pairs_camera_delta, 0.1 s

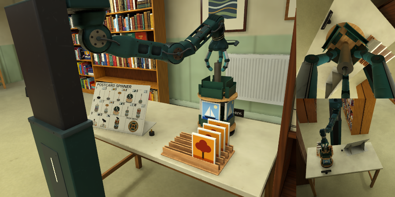R 368 -162 1145, 8 94 33, -52 32 -79, 52, tips 0 -35 153, 29 17 152, -30 17 152. Base. Camera 1333, -8 -94 -32

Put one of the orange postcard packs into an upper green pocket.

position x=-1 y=-7 z=-3 grip=+1 thumb thumb_x=+0 thumb_y=+0 thumb_z=+0 index index_x=+1 index_y=+0 index_z=+0 middle middle_x=-1 middle_y=+1 middle_z=+0 | base forward=+0 left=+0 turn_left=+0.0
